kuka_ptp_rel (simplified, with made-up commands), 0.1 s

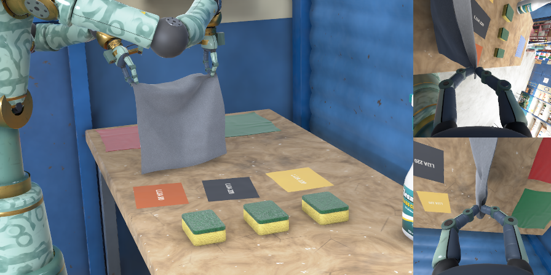R joints 40 57 -28 88 64 -104 -40, 391 -358 1091, 0 0 -100, 59 81 0, 0, tips 0 -8 95, 0 3 94. L joints 59 -3 -82 95 73 -57 149, 228 -243 1098, -24 -68 -70, -42 -57 70, 0, tips 0 -3 95, 0 -14 96. Torso joints 557. Camera -1115 -1172 1417, 84 46 -28, 47 -88 -4

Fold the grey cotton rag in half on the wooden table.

R: PTP_REL {A1 1.11, A2 -3.66, A3 -1.99, A4 -2.78, A5 -2.50, A6 1.35, A7 0.51}
L: PTP_REL {A1 0.60, A2 1.57, A3 -1.36, A4 -0.16, A5 -1.13, A6 -1.47, A7 -0.89}
